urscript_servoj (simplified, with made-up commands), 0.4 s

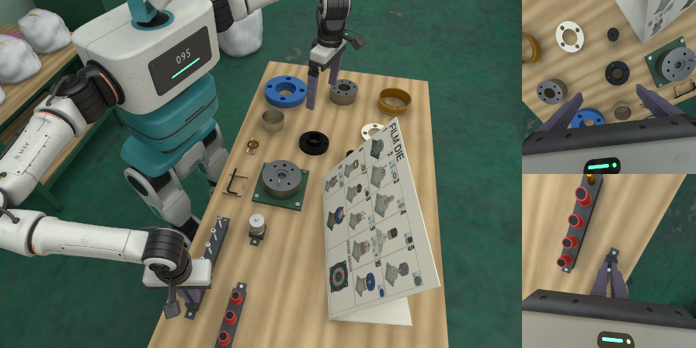R joints 95 68 -106 100 -90 78 -93, 443 -380 41, 0 0 -100, -81 -58 0, 8. L joints 105 61 -91 112 -78 98 -128, 408 279 188, 0 0 -100, 0 -100 0, 128. Torso joints 390. Base. Camera 733 -473 824, -37 49 -79, 82 58 -3
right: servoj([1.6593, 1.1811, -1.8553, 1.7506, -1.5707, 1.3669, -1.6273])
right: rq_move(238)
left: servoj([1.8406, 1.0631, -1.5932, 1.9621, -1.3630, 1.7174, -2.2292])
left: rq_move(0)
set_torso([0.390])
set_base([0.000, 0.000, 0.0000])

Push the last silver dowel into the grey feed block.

right: servoj([1.6985, 1.1918, -1.8269, 1.7660, -1.5482, 1.4262, -1.6253])
right: rq_move(255)
